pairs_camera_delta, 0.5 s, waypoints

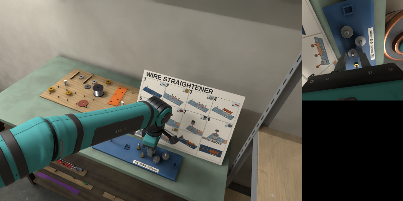R 4 203 856, -7 74 67, -38 60 -71, 35. Camera 763, 7 -74 -67

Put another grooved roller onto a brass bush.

position x=-67 y=-81 z=+8 rotation rx=+0.0 ry=+0.1 rz=+0.0 grip=+3
